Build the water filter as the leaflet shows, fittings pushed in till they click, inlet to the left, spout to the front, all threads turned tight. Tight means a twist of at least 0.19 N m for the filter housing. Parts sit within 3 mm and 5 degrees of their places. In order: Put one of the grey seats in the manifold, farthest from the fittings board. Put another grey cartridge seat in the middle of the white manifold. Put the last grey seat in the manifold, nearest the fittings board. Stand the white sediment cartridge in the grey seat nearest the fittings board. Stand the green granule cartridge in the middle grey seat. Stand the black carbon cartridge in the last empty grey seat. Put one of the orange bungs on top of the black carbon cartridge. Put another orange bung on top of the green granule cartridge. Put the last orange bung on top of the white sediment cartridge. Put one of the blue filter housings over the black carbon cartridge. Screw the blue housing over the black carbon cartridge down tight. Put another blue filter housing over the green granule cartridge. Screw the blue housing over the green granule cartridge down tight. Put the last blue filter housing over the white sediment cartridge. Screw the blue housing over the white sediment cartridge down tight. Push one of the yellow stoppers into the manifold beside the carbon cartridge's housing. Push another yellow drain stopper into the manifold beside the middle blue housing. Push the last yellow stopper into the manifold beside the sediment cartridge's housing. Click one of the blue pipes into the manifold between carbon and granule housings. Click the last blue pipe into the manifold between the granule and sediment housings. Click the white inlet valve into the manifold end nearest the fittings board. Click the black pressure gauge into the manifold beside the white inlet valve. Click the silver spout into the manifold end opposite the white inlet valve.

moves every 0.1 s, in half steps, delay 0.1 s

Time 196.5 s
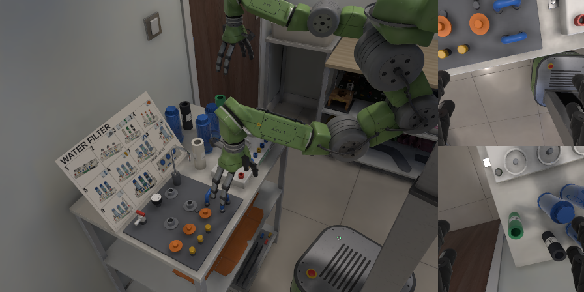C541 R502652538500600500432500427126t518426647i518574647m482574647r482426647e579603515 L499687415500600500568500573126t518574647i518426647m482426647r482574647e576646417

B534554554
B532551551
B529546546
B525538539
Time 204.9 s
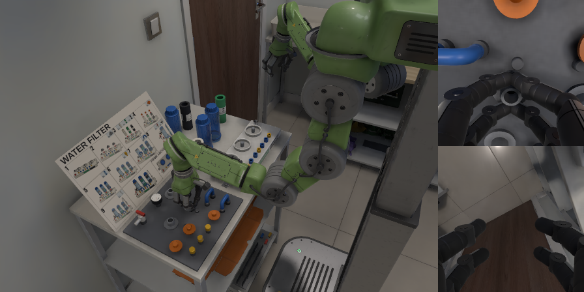C541 R552677571489598518414500449052t518466647i518534647m482534647r482466647e592644496 L463721430500600500450500413000t519506646i518494647m482495646r482506647e534668400

L517444501t500492496i500513494m500513494r500487494
L533426503i500514494r500486494
L554424515t500490496i500516493m500515493r500484493
L570434531t500489495i500518492m500517492r500482492
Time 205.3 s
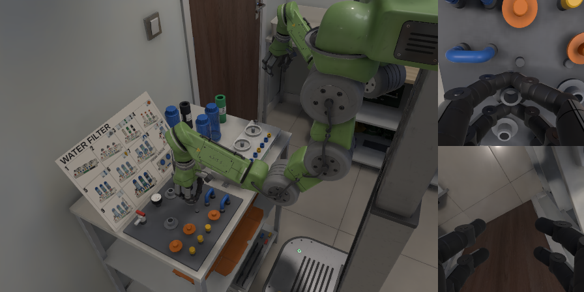C541 R552677571489598518414500449052t518466647i518534647m482534647r482466647e592644496 L468709431499600501450500413000t519505646i518494647m482495647r482506647e537666399

L578448550t500489494i500518491m500518491r500482491
L577464564m500517491r500483491
L571476577
L568486585m500518491r500482491
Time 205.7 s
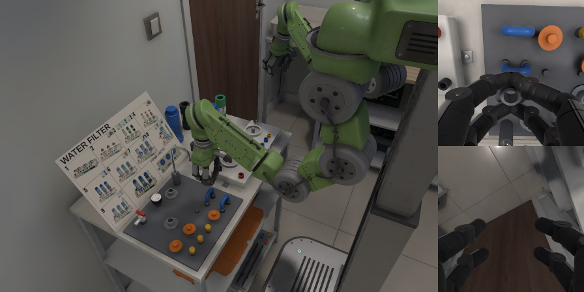C541 R552677571489598518414500450052t518466647i518534647m482534647r482466647e592644496 L482699440499600500450500413000t519505646i518495647m482495647r482505647e543662399

L563492591
L559496593
L555498595
L552500598
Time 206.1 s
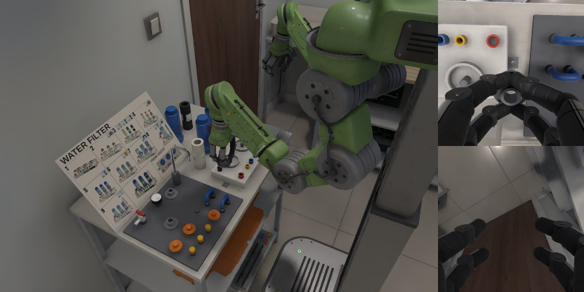C541 R552677571490598518414500449052t518466647i518534647m482534647r482466647e592644496 L495697459499600500450499413000t519505646i518495647m482495647r482505647e543659403

L549502598
L548506600
L547508599
L547508599
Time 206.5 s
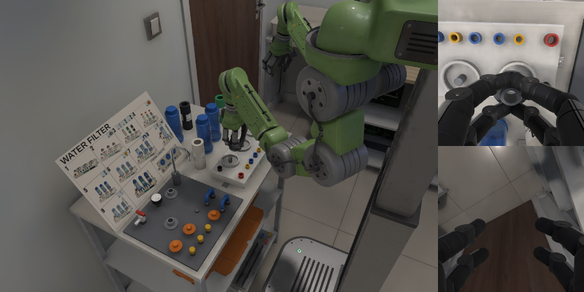C541 R552677571489598518414500449052t518466647i518534647m482534647r482466647e592644496 L506698480500600499450499413000t519505646i518495647m482495647r482505647e541656414

L545508597
L545512597
L545516597
L544518592
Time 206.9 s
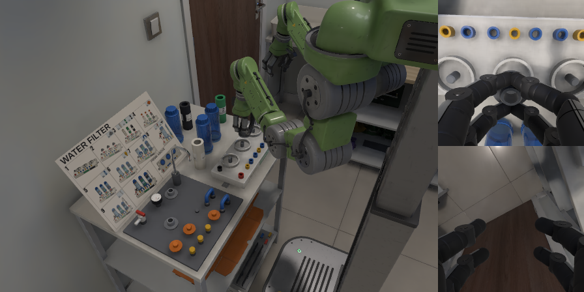C541 R552677571489598518414500450052t518466647i518534647m482534647r482466647e592644496 L517701503500600499450499413000t519505646i518495647m482495647r482505647e540651434

L540522578
Re499502502 L532524559e507470546
L520524536
L510518516
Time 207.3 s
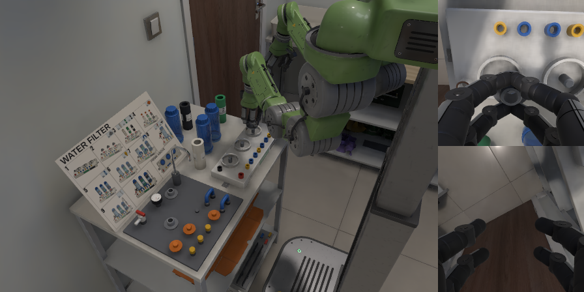C541 R552677571489598518414500449052t518466647i518534647m482534647r482466647e592644496 L524705518500600499450499413000t519505646i518495647m482495647r482505647e541647443

L506512502
Lt500490495i500516492m500516492r500484492
R501498496 Lt500492497i500513494m500513494r500487494
hold
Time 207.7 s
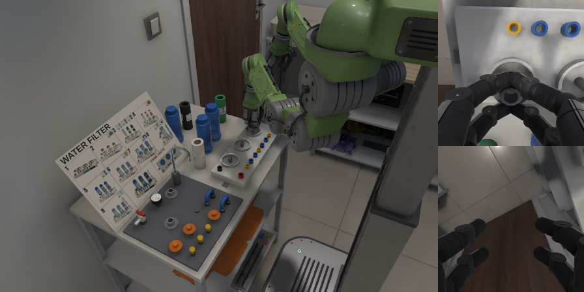C541 R552677571489598518414500449052t518466647i518534647m482534647r482466647e592645496 L525708520500600500450500413000t519505646i518495647m482495647r482505647e541646444

L500500497
L498504496
L498510496
L498514496r500487494
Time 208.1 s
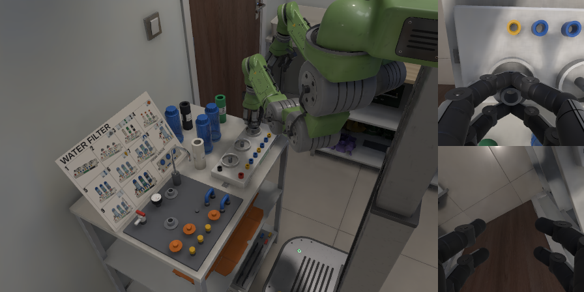C541 R552677571489598518414500449052t518466647i518534647m482534647r482466647e592645496 L525708520500600500450500413000t519506647i518495647m482495647r482506647e541646444

L500518497
L501520498
L501520498
L500518497500500500500
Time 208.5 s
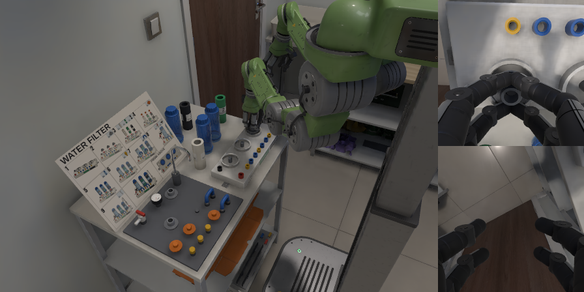C541 R552677571489598518414500449052t518466647i518534647m482534647r482466647e592645496 L524712520500600500450500413000t519506647i518495647m482495647r482506647e541647444

L501514498
hold
L502502497
Lt500491495i500514493m500514493r500486493
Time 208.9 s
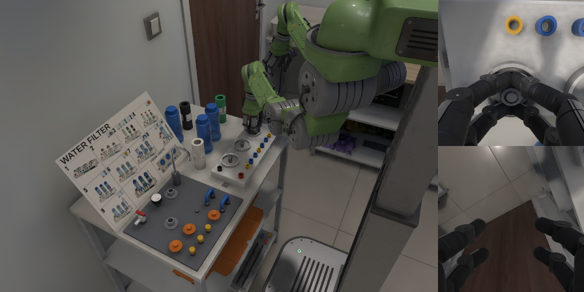C541 R552677571489598518414500449052t518466647i518534647m482534647r482466647e592644496 L524715520500600500450500413000t519506647i518495647m482495647r482506647e541647445

Lt500490495i500516492m500516492r500484492
L501498498t500488494i500518491m500518491r500482491
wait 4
L500500497t499492496i500513493m500513493r500487493
L501502496t499501498i500502497m500502497r500498497
Lt500509500i500491500m500491500r500509500
Lt500510500i500489500m500489500r500511500
Li500490501m500491501
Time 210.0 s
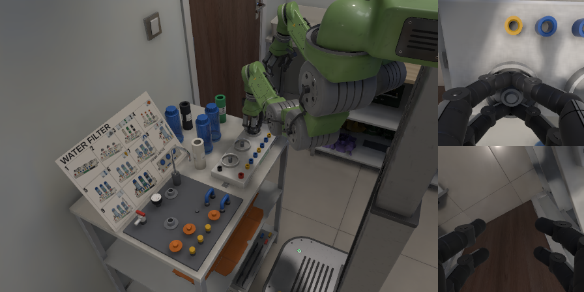C541 R552677571489598518414500449052t518466647i518534647m482534647r482466647e592645496 L524716520500600500450500413000t518509646i518493646m482493646r482507646e541647444

Lt500504501i500493501m500494501r500507501
Lt500504501
Lt500504502
Lt500505502i500494501
L500498497i500493502m500494502r500506502
Lt500506502
L500496497i500492502m500493502r500507502
L500486497t500507503
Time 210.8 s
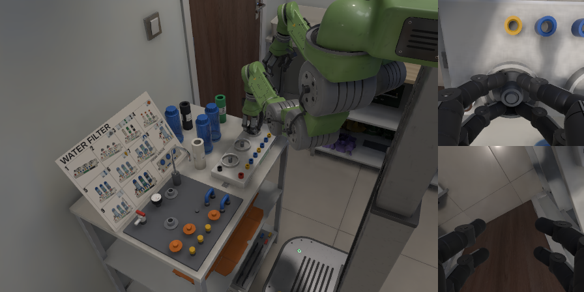C541 R552677571489598518414500449052t518466647i518534647m482534647r482466647e592645496 L524716520500600500450500413010t518513645i518487646m482487646r482513646e541647445

L499472494500498500500i500491502m500492502r500508502
L494464475500496500500t501505502i500494502r500507502
L487466449500494500500t500498499i500502500m500501500r500499500
L477472423500494500500t500496498i500505499m500504499r500496499
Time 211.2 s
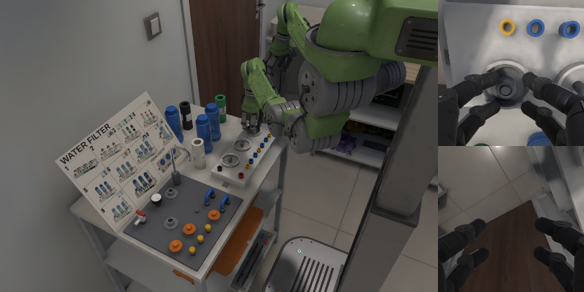C541 R552677571489598517414500449052t518466647i518534647m482534647r482466647e592644496 L523710517500600500452500412024t519520648i518479648m482480648r482520648e541647443

L468480403500494500500
L461488392498494499500r500497499
L458492392498494499500
L456494395497494500500
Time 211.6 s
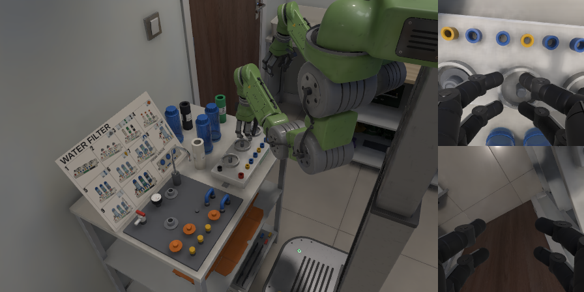C541 R552677571489598518414500449052t518466647i518534647m482534647r482466647e592644496 L515706494500600501456501410016t518516646i518484647m482484647r482516647e541654422

L454496394497494500500
L450498396
L449498398497496500500e508514442
L446498398497494500500e509512451
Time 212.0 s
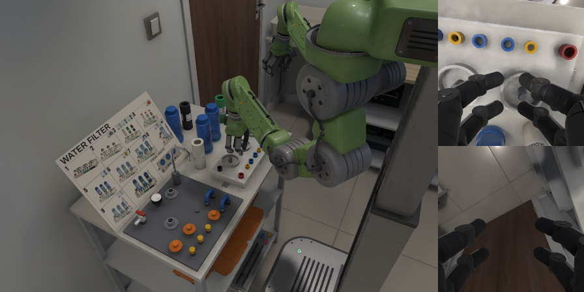C541 R552677571489598518414500449052t518466647i518534647m482534647r482466647e592645496 L504705473500600501459501409015t518516646i518484647m482484647r482516646e543657408

L443500398e509510456
L441498401499496502500e507506465
Re500498500 L439500403499494502500e504508473
L435500405
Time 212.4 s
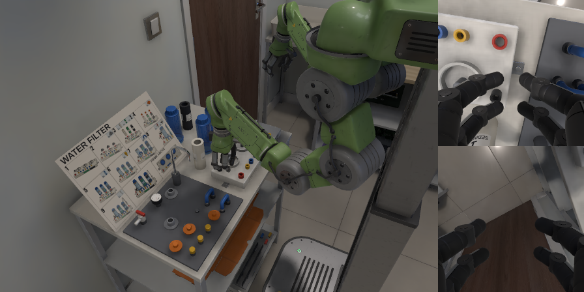C541 R552677571489598518414500449052t518466647i518534647m482534647r482466647e592645496 L493705455500600501462501407015t518516646i518484647m482484647r482516646e545658401

L434502406497496500500
L432502409497494500500
L427502411499494502500
L422504415499496502500
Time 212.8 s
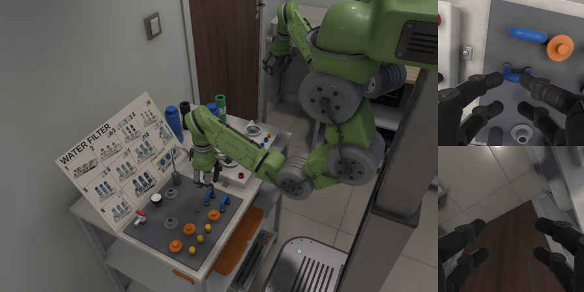C541 R552677571489598518414500449052t518466647i518534647m482534647r482466647e592645496 L478705436501600501465501406015t518516646i518484647m482484647r482516646e543659398

L420506418499496502500
L416510423499494502500
L415514430499492502500
L422520443498492503500
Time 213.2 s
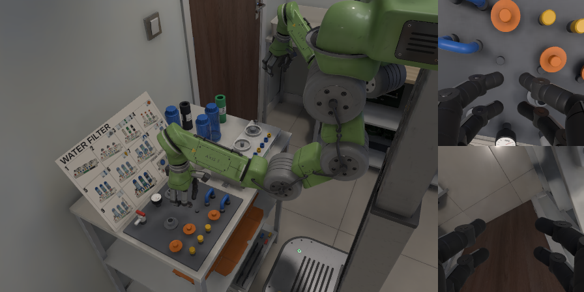C541 R552677571489598518414500449052t518466647i518534647m482534647r482466647e592645496 L461707420501600501469501405015t518516646i518484647m482484647r482516646e534659398

L436524459498494503500
L457524476499494502500
L480520489500496503500
L495514496
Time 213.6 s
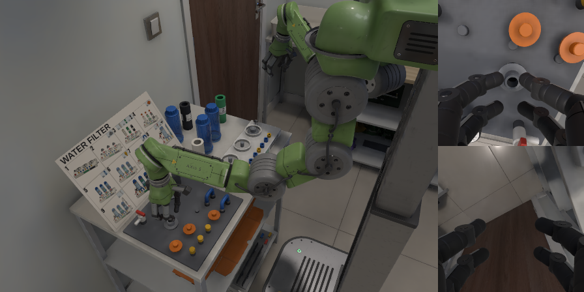C541 R552677571489598518414500449052t518466647i518534647m482534647r482466647e592645496 L449712413501600500474501404015t518516646i518484647m482484647r482516646e524659397

hold
hold
hold
hold
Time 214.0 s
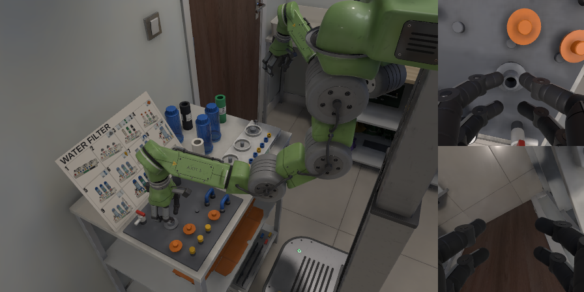C541 R552677571489598518414500449052t518466647i518534647m482534647r482466647e592645496 L448713413500600500474500404015t518516646i518484647m482484647r482516646e524659397

hold
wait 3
L503508500500498500500t500505500i500495500m500495500r500505500
L503518500
L503528500
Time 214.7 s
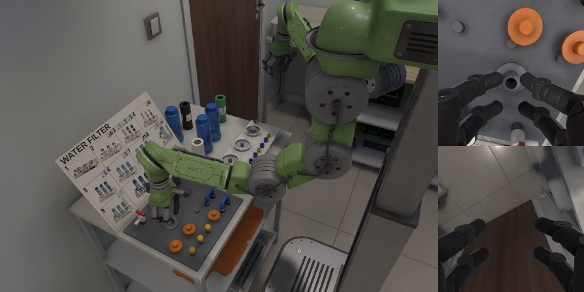C541 R552677571489598518414500449052t518466647i518534647m482534647r482466647e592645496 L448715413500600500475500403022t518520646i518481647m482481647r482519646e524660397

L503532500
L504528498
L502516497
L501506498
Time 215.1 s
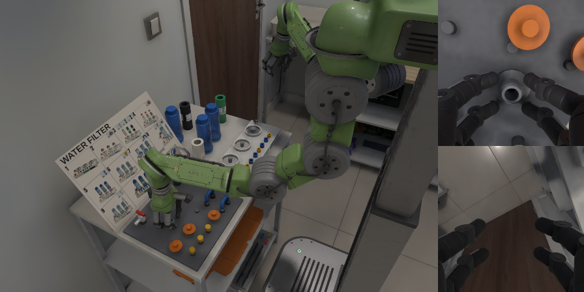C541 R552677571489598518414500449052t518466647i518534647m482534647r482466647e592645496 L449721413500600500474500403025t518521646i518479647m482479647r482520646e524661397

hold
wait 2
Lt500496500i500505500m500505500r500495500
hold
Lt500496500i500505500m500505500r500495500
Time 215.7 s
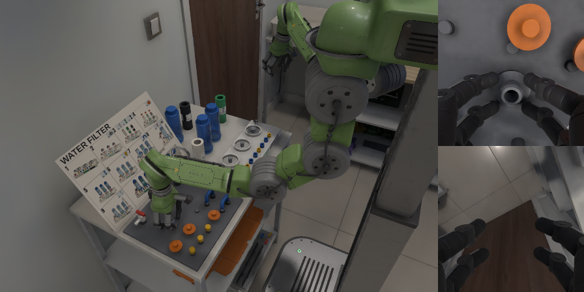C541 R552677571489598518414500449052t518466647i518534647m482534647r482466647e592645496 L449721413500600500475500403023t518520646i518480647m482480647r482520646e524661397

Lt500496500i500505500m500505500r500495500
Lt500496500i500505500m500505500r500495500
Lt500496500i500505500m500506500r500495500
Lt500496500i500505500m500506500r500495500
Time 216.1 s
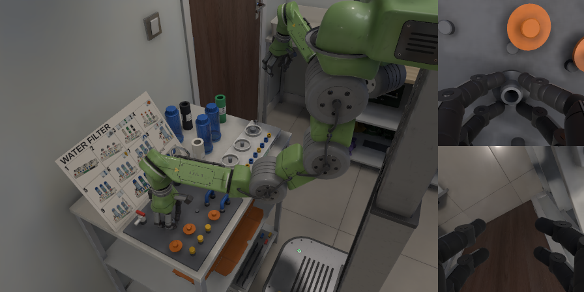C541 R552677571489598518414500449052t518466647i518534647m482534647r482466647e592645496 L449721413500600500475500403011t518514646i518487647m482486647r482513647e524661397

Lt500496500i500505500m500506500r500495500
Lt500496500i500506500m500506500r500495500
Lt500496500i500505500r500495500
Lt500495500i500501499
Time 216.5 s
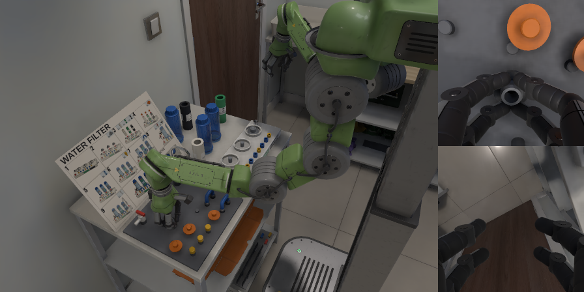C541 R552677571489598518414500449052t518466647i518534647m482534647r482466647e592645496 L449721413500600500475500403001t518509646i518492647m482493647r482508647e524661397

Lt500498499i500505498m500506498r500495498
Lt500493496i500513494m500512494r500488494
Lt500489495i500519491m500518491r500482491
L503492500t500492497i500514494m500514493r500486494
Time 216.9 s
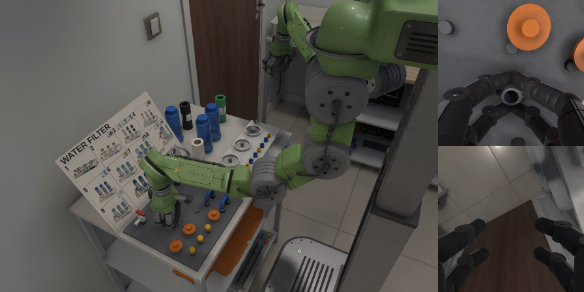C541 R552677571489598518414500449052t518466647i518534647m482534647r482466647e592645496 L449721413500600500475500403000t518507646i518494647m482494647r482506647e524661397

L503478500m500514493
L516460505
L537444514498500499500
L558440531t500492496i500514493r500486493
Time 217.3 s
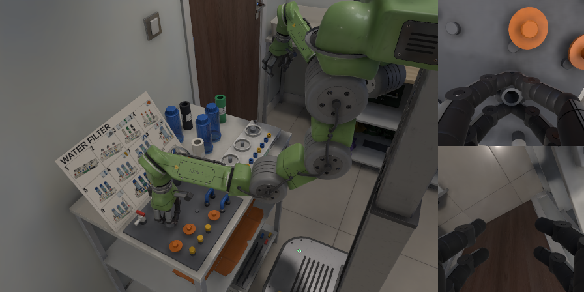C541 R552677571489598518414500449052t518466647i518534647m482534647r482466647e592645496 L450717413500600500475500403000t519506646i518495647m482495647r482506647e525661397

L575448547t500491495i500516492m500516492r500484492e549498503
L583460559t500489495i500517491m500517491r500482491e552498503
L584470567t500489495i500518491m500518491e547496502
L579478574
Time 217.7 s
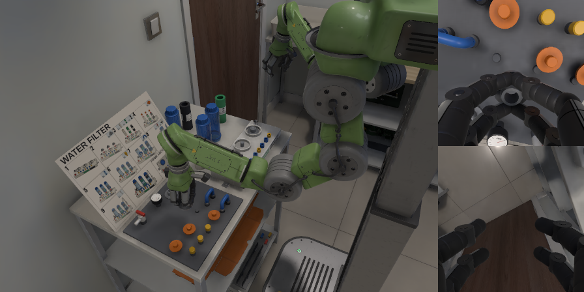C541 R552677571490598518414500450052t518466647i518534647m482534647r482466647e592644496 L466705424499600499475499403000t519506646i518495647m482495647r482506647e538659398

L577486580r500482491
L573488584
L571490587
L568494591
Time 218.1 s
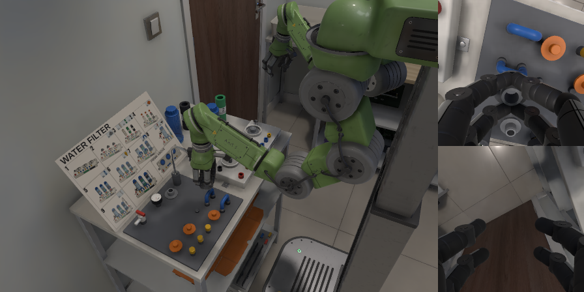C541 R552677571490598518414500450052t518466647i518534647m482534647r482466647e592644496 L482702441499600499475499403000t519506646i518495647m482495647r482506647e544657398

L564496592
L560498594
L558500597
L554502599
